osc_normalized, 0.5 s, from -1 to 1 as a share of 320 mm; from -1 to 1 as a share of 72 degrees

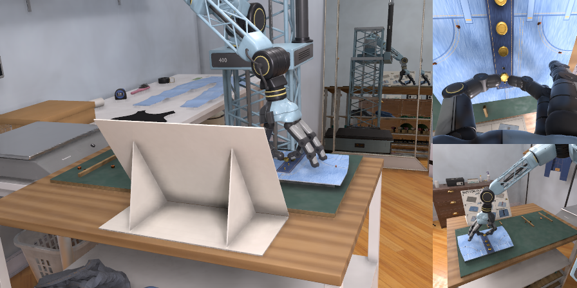R 679 362 60, 2 14 -99, 9 99 15, 11, tips 0 -19 158, 30 97 176, 0 15 160, -30 95 176. Base. Camera 1952 777 520, -86 -43 -29, -43 90 -7

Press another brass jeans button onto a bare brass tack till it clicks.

[-0.031, 0.001, -0.012, 0.000, 0.000, 0.000, 1.00, 0.000, 0.000, 0.000, 0.000, 0.000, 0.000, 0.000, 0.000, 0.000, 0.000, 0.000, 0.000, 0.000, 0.000, 0.000]
